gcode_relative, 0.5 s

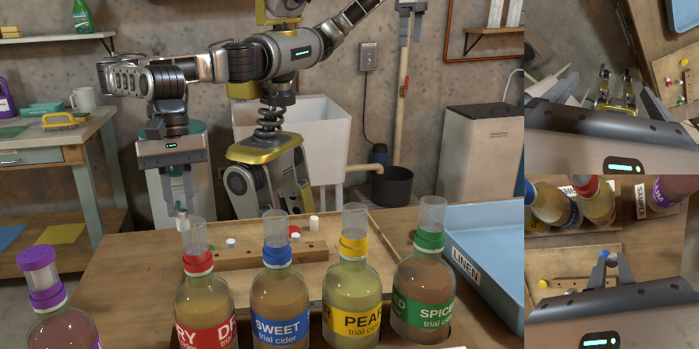R 242 -643 224, 22 -20 -95, -66 -75 0, 21. L 382 128 427, 0 0 -100, 0 -100 0, 110. Base. Camera 717 -1050 529, -55 74 -38, 82 57 -5

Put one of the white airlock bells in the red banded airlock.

T1 G91 G1 X64.8 Y-47.9 Z84.3 A-0.2 B0.1 C-13.5 S14.8
